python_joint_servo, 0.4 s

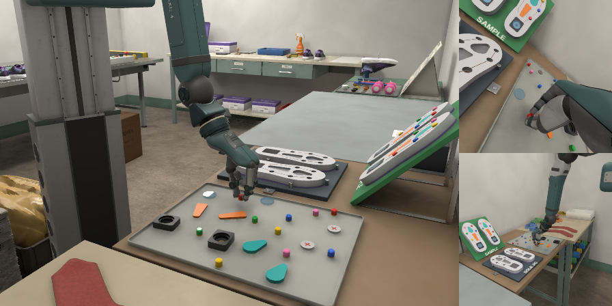R joints -11 87 82 -26 0, 605 124 31, 0 0 -100, 98 19 0, 0, tips 15 36 125, 16 59 126, 6 44 72. Torso joints 937. Camera 1171 -352 388, -74 58 -34, 62 79 0
arm.servo_j([-0.197, 1.518, 1.434, -0.457, 0.004])
arm.gripper.move(0.000)
arm.move_thumb(0.015, 0.036, 0.125)
arm.move_index(0.016, 0.059, 0.126)
arm.move_middle(0.006, 0.044, 0.072)
torso.move(0.937)

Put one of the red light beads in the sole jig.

arm.servo_j([-0.312, 1.444, 1.462, -0.412, 0.000])
arm.move_thumb(0.016, 0.044, 0.123)
arm.move_index(0.017, 0.051, 0.124)
arm.move_middle(0.006, 0.044, 0.069)
